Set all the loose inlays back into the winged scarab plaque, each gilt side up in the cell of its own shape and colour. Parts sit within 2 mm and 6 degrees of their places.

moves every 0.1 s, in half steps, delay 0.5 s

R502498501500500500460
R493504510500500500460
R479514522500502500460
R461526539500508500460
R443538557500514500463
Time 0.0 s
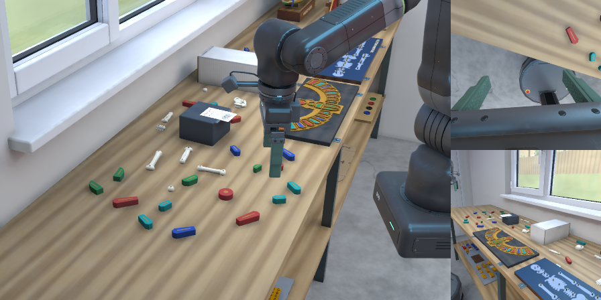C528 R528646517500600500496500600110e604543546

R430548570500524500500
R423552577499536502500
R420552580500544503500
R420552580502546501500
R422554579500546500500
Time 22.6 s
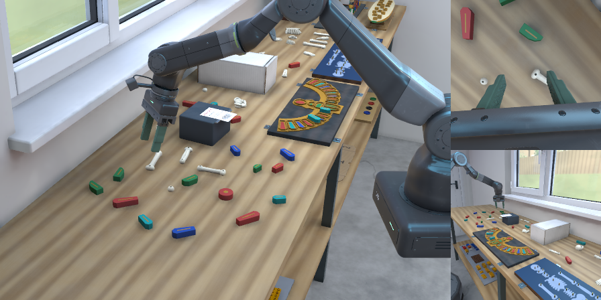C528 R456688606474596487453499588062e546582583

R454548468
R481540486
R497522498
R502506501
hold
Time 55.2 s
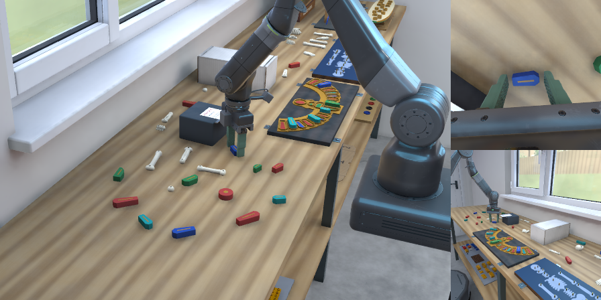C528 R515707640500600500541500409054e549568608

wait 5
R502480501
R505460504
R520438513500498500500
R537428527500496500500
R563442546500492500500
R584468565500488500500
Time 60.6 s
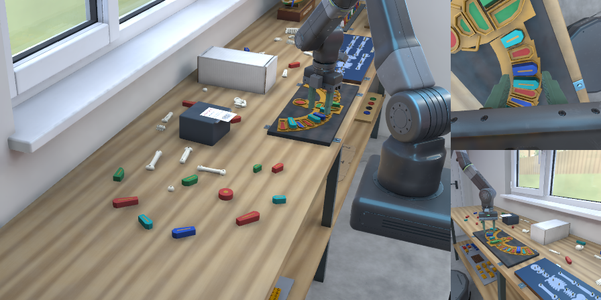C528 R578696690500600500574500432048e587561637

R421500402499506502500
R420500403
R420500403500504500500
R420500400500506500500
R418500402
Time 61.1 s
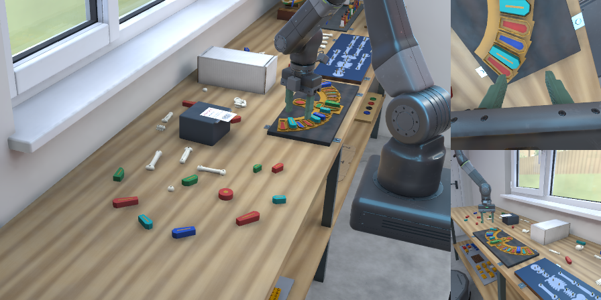C528 R558691666500600500573500432058e579555619

R420498403499504502500
R420500403497504500500
R420500403499506502500
R417500404499506502500
R418498402499504502500
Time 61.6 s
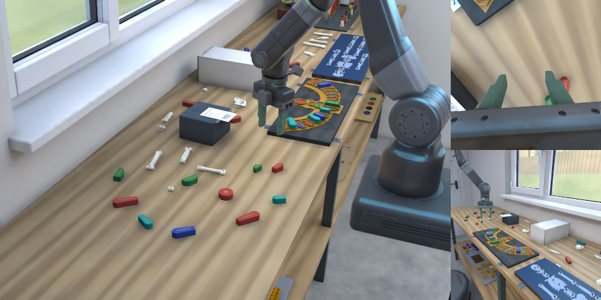C528 R537691640501600501570500428058e569553603

R420500403499504502500
R420500403499504502500
R419500405497504500500
R419498405497504500500
R422498404500506500500
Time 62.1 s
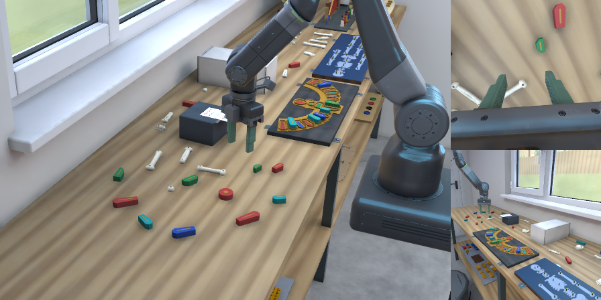C528 R513691611500600501566500425058e559556585

R422498404
R422500404499504502500
R422500404
R423504406499502502500
R429520415
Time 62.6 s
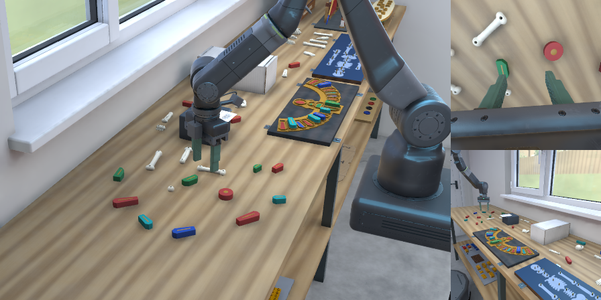C528 R493691587501600500564500423058e551561574

R441538429
R463546455
R484542481
R498524496
R502508501
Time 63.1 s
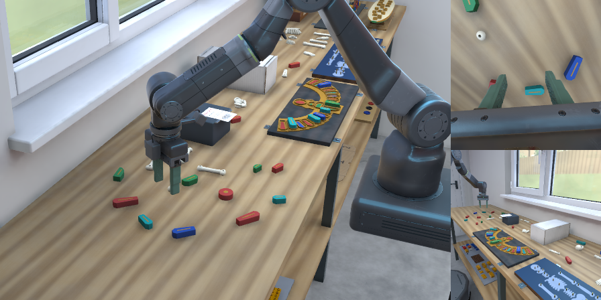C528 R472691560500600500561500421058e542572560

hold
hold
hold
hold
R502496501
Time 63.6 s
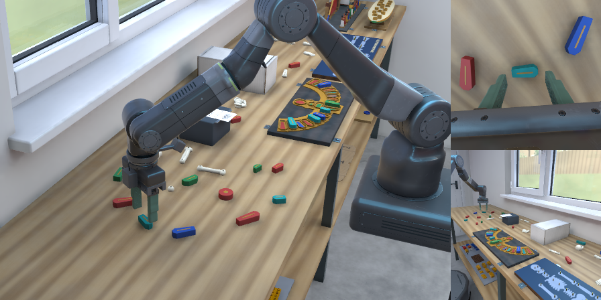C528 R462702549500600500561500420058e534583553

R503496502
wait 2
R502498501
hold
R502504501500502500500
R502518504500504500500
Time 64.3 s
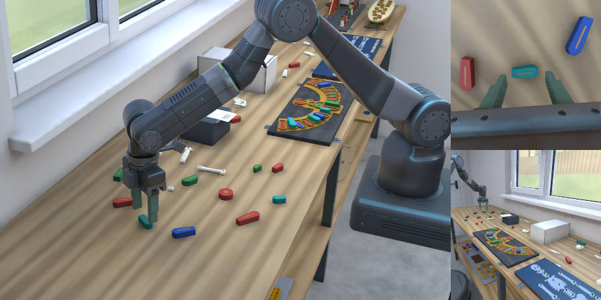C528 R463702549500600500561500420058e534583553

R502524504
R503522502
R503516500
hold
R502500501
R502496501500500500477
hold
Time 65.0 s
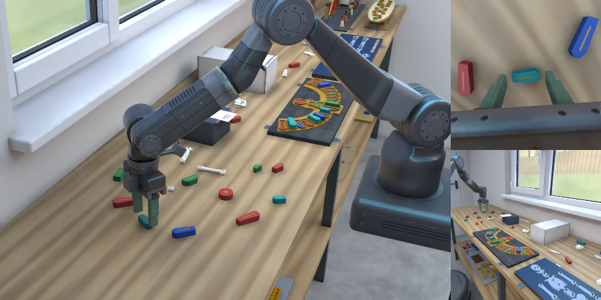C528 R463705550500600500559500419058e532585553

R502498501
hold
hold
hold
hold
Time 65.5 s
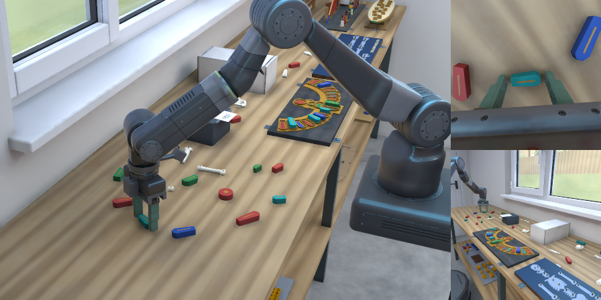C528 R463707550500600500559500419058e531586553

hold
R503478502
R506454505
R516430519
R529420539500498500500
R549434569500496500500
R565462590500494500500
R572484601500492500500
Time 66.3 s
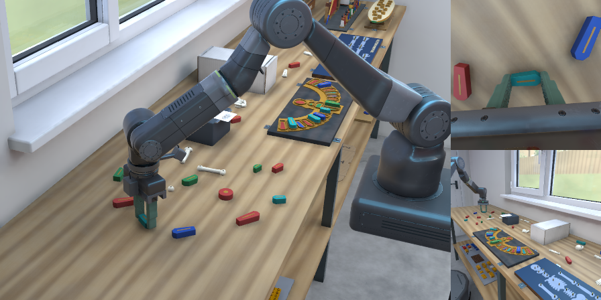C528 R463704550500600500559500419043e533583554

R574494602500488500500
R574498602500486500500
R574498602501484498500
R575498603501482498500
R575500603500480500500
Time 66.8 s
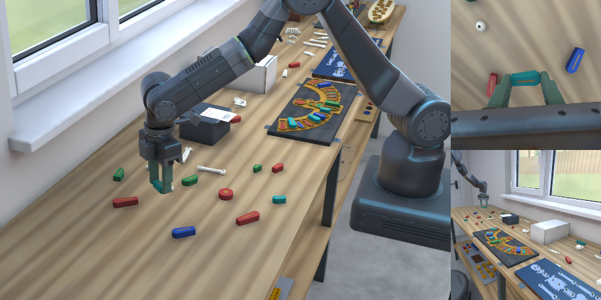C528 R472690564500600500561500421043e542570562

R574498602502480501500
R574498602503478500500
R574498602501478498500
R574500602500478500500
R574500602500478500500
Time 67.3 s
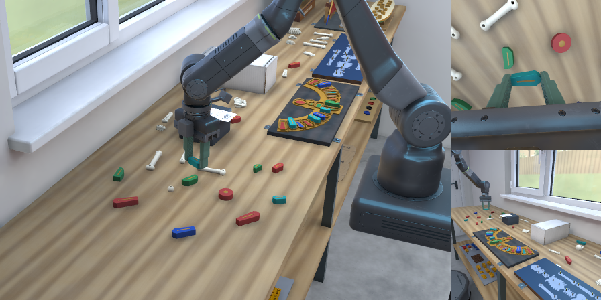C528 R494689595500600499573500432043e553560580

R574498602501478498500
R574498602503478500500
R574498602503478500500
R574498602501478498500
R571498602500478500500
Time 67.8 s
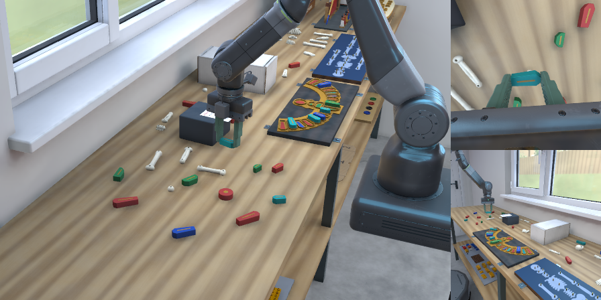C528 R511689620500600499584500446043e559557592

R572498601500478500500
R574498602501478498500
R574498602503478500500
R572500601503478500500
R572500601501478498500
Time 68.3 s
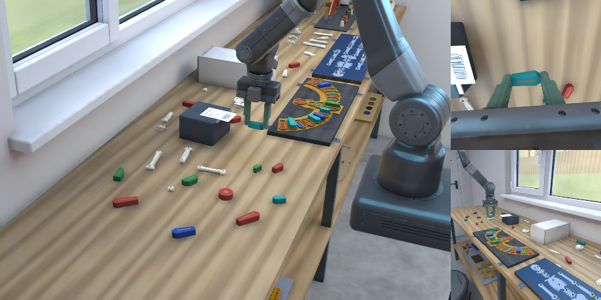C528 R531689648500600500594500465043e567556608

R571498602501478498500
R574498602500478500500
R572498601502478501500
R572498601503480500500
R572498601501482498500
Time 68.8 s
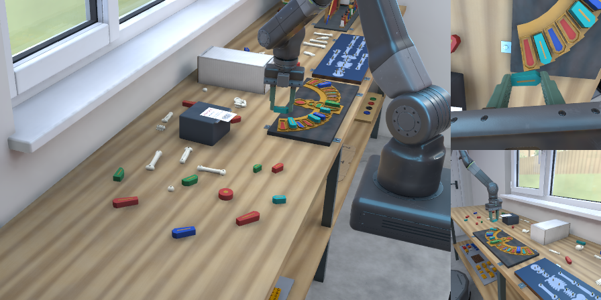C528 R552689679500600500599500487043e577559627

R573498599501484498500
R573498599501486498500
R573498599503488500500
R572502598502492501500
R568512593500494500500
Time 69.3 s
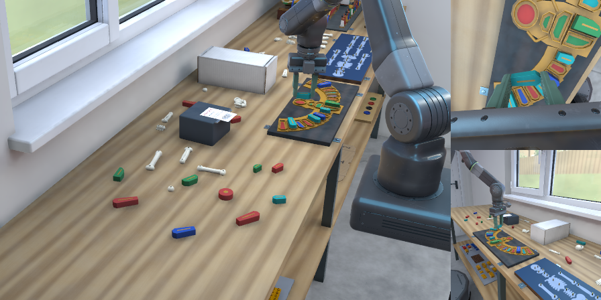C528 R572689707500600500600500507043e587567644

R559524581
R539534554503498500500
R518536526
R507522508
R503506500500500500500
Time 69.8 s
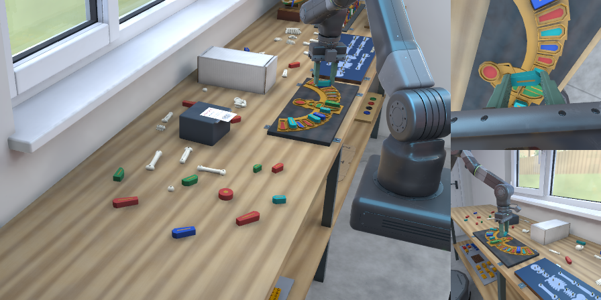C528 R591690735500600499598501518043e596580660

hold
hold
hold
hold
R498498496
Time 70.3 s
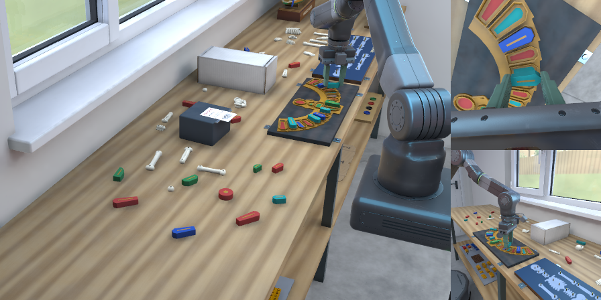C528 R598698746500600500598500519043e598589667

R498498493
hold
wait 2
R499512502
R495526504
R496526502
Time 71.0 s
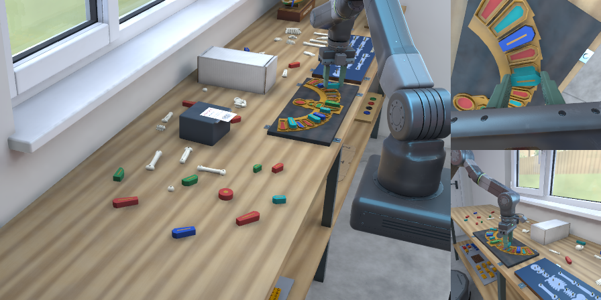C528 R598698745500600500598500519043e598588667

R500516500
hold
hold
R501500498
hold
R501500498500500500510
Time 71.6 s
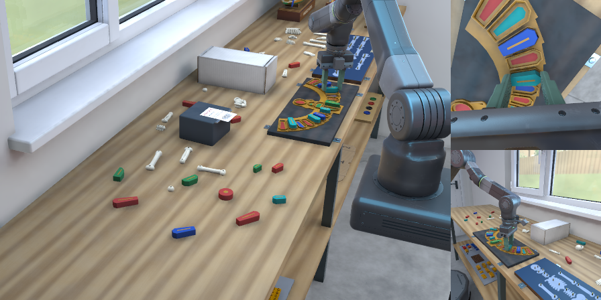C528 R597702746500600500598500519043e597592669

R501500498500500500509
hold
hold
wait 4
R498476496
R492454494
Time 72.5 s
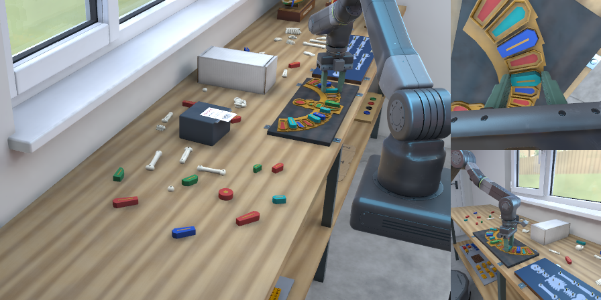C528 R597703746500600500598500519052e598592669

R461442489503500500500
R427444481503500500507
R396462475504500501500
R381484472507502500500
R375496470510504500500
R376496473513504502500
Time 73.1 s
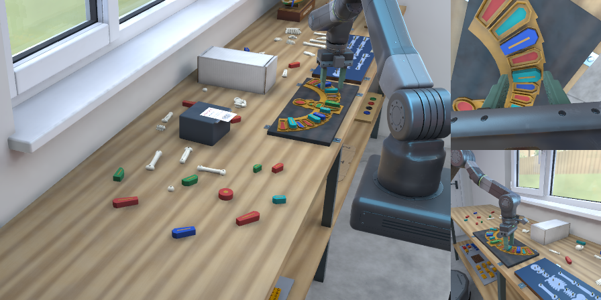C528 R597699745500600500598500519052e597589667

R376498473513504502500
R374498471513504502500
R375498470513504502500
R377498471513504502500
R376498473513504502500
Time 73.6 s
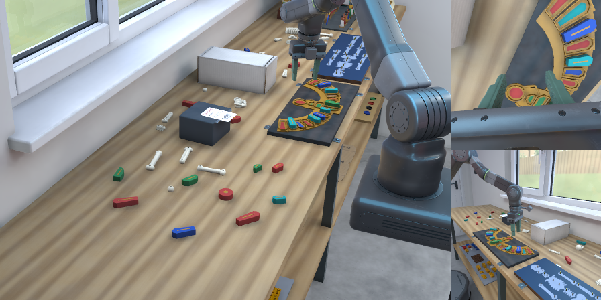C528 R569691739500600506598499518059e584583658

R376498473515504504500
R376496473515504504500
R377496471512504504500
R375498470512504504500
R377500471510504503500
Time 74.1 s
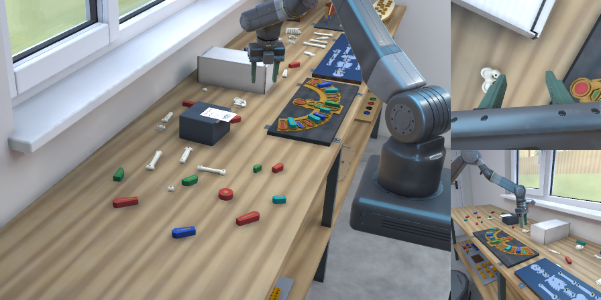C528 R535691731499598518599498514059e567583649

R386516473509502502500
R401534476506502502500
R436544482
R472540491502500501500
R494524498
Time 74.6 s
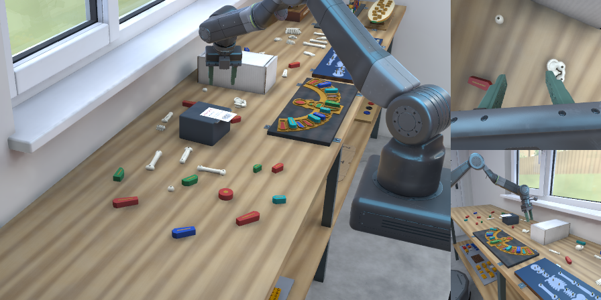C528 R501691724498595530600499509059e550590640

hold
hold
hold
hold
hold
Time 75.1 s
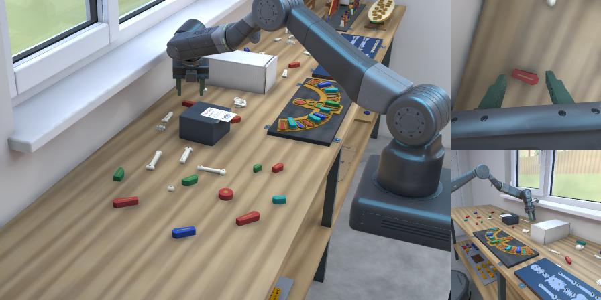C528 R479699719498594534600500508059e537605637

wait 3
R501510498
R501524498
R501528498
R501520498
R502510497
hold
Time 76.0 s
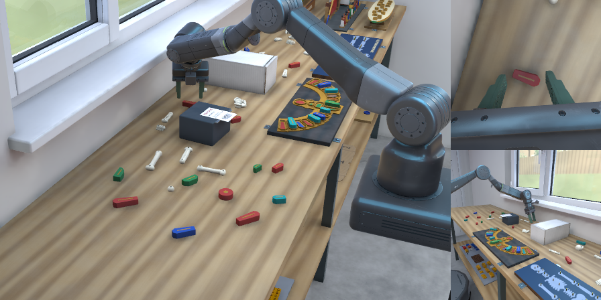C528 R479701719497594534600500508059e537606638

R501498498
R500496500500502500480
R501498498
hold
hold
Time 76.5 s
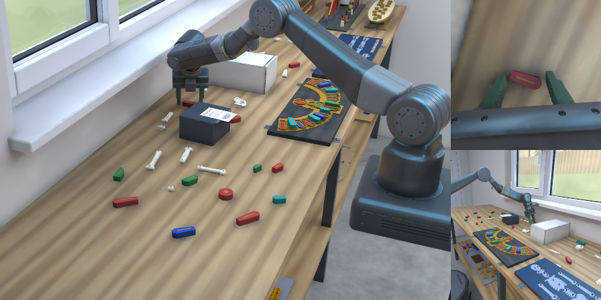C528 R479706719497594534600500508059e536609638

hold
hold
hold
hold
R501478498
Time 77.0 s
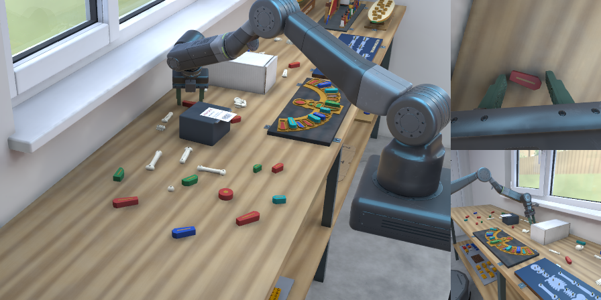C528 R479707719498594534600500507053e536609638

R502456497
R509438494
R523434489500502500500
R557442477500508500500
R589458464499514502500
R609476457497522500500
R618490455498528499500
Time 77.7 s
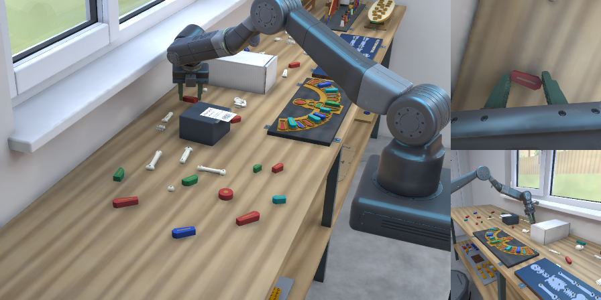C528 R480701719498594534600500507047e537606638

R619498454498532499500
R620500452498534499500
R620500452498536499500
R620498452498536499500
R619498454498534499500
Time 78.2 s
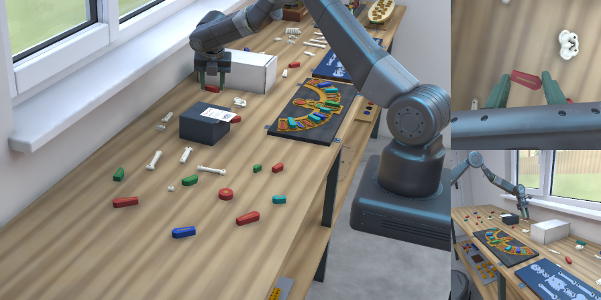C528 R503690710502594533600501491047e550582632

R619498454501534498500
R617498453501532498500
R617500453501530498500
R612510456501524498500
R600520460501516498500
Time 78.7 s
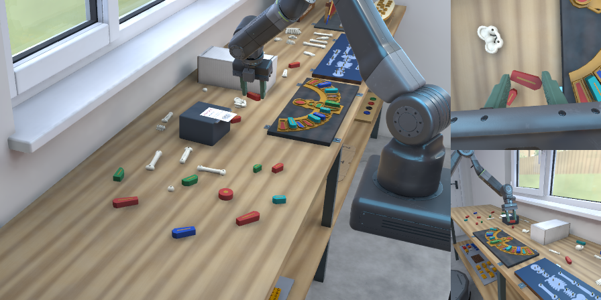C528 R536690698513595529592500460047e564568628

R569530471501508498500
R536532485
R512520494
R502506497
hold
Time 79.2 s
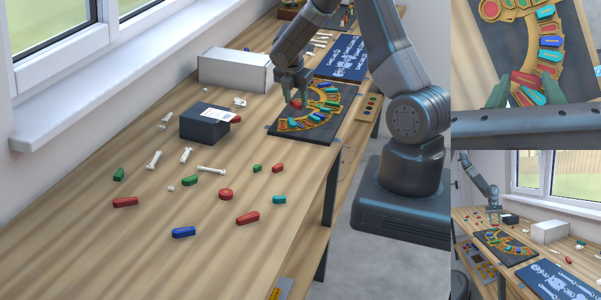C528 R566692686520594527579500439047e575560626

hold
R500512497502500501500
R498526499
R500526500502500501500
R501518498
hold
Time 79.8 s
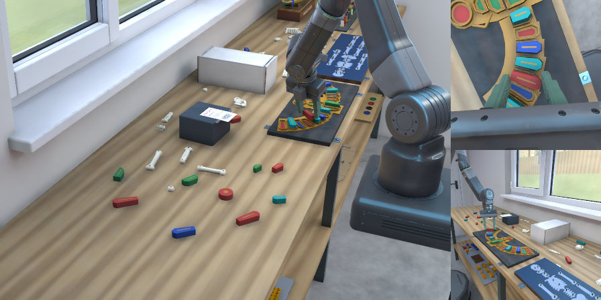C528 R571697685521594527579500438047e575561629

R500502497
hold
hold
R501500498502500501510
R501500498502500501509
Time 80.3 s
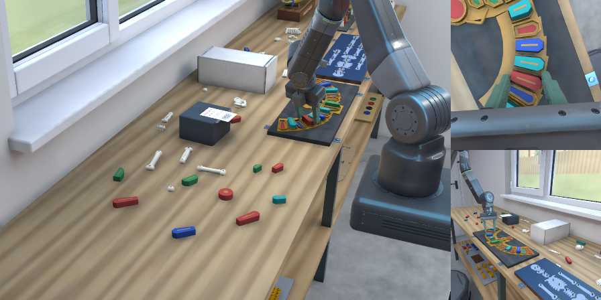C528 R571702685521594528578501438047e573565633

hold
hold
hold
hold
hold
hold
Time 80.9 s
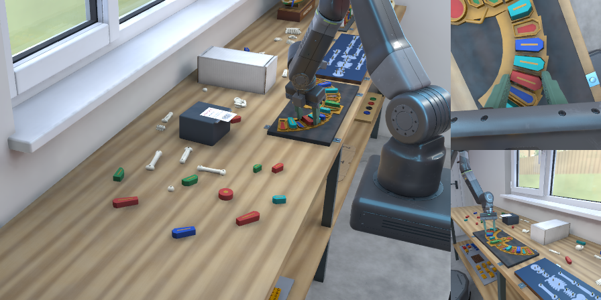C528 R571702685520594528579501438047e573565633

R500480497
R496460492
R483444470500498500500
R467444441497496500510
R450460416496494499500
R441482401496490499500
R437494394493486500500
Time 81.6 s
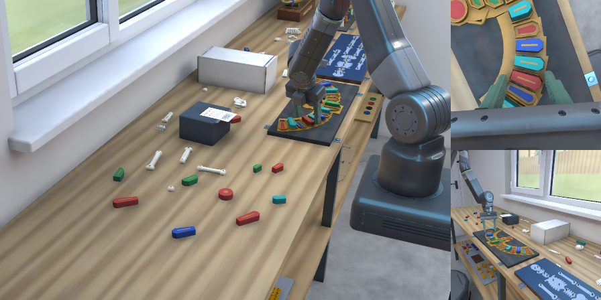C528 R571700685520594528578502438056e574564632

R437498394491484498500
R437502394490480500500
R435502392487476500500
R435502392487474500500
R435502392487474500500
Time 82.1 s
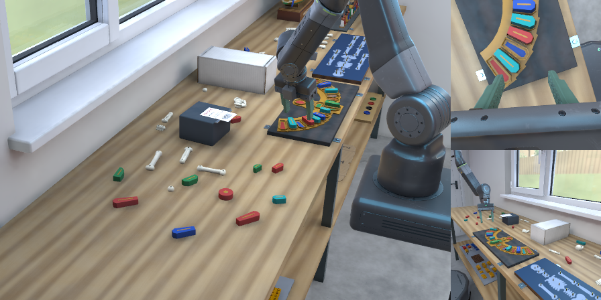C528 R559690665519594527582500443066e574555614

R435500392487474500500
R435500392487474500500
R435502392488474503500
R434502394488474503500
R434500394489474502500
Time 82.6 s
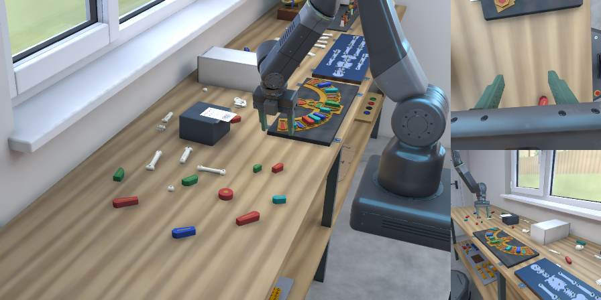C528 R542690636515597521592494462066e567553597

R434500394489474502500
R435500392488474503500
R435500392489472504500
R434502394489472504500
R434502394489474504500
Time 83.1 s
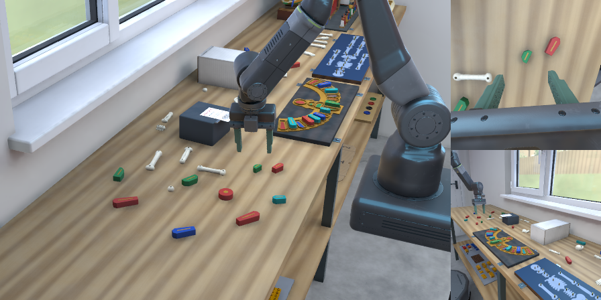C528 R525690607510599514599493486066e563553582

R434500394489476504500
R434500394492478504500
R436502395494480505500
R438506399495484504500
R444524408495490504500
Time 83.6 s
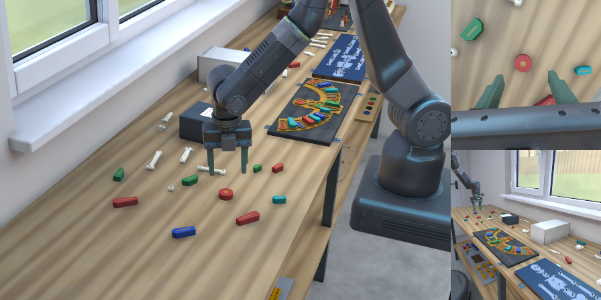C528 R507691578504600507599495512066e559556568

R454544424496494502500
R472548454499496502500
R489542482499498502500
R500524497
hold
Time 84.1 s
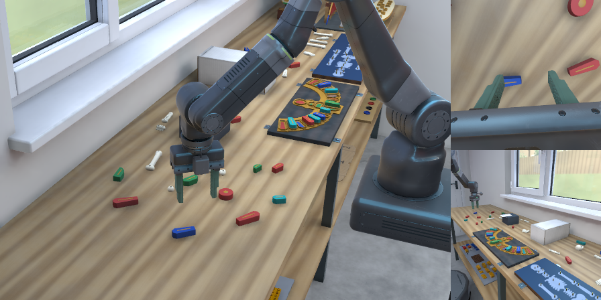C528 R490692549501600502596499530066e552563555

R502498501
hold
hold
hold
R503498502
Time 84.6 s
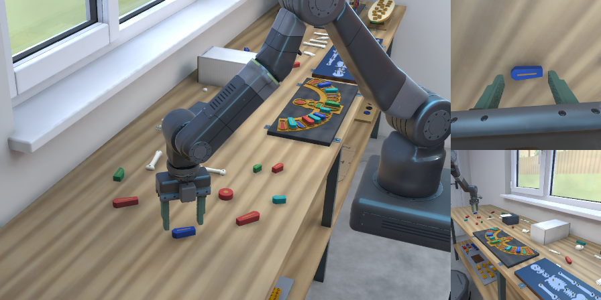C528 R485702540500600501595500532066e545573547

R502500504
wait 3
R504508501
R506518502497498500500
R504522501
R502518501
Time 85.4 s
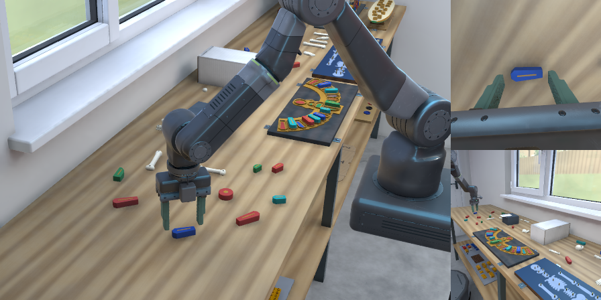C528 R485702541500600501595500532066e544573548

hold
R502502501
R502498501500500500476
hold
hold
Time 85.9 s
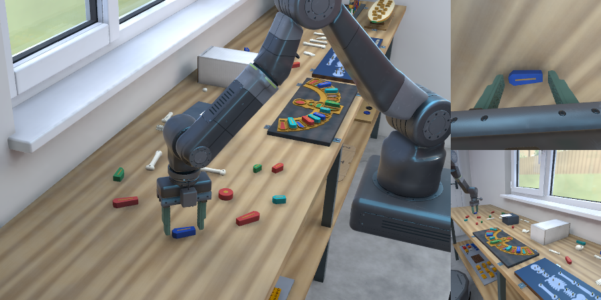C528 R485706541500600499594500533066e543574547

hold
hold
hold
hold
hold
R503476502
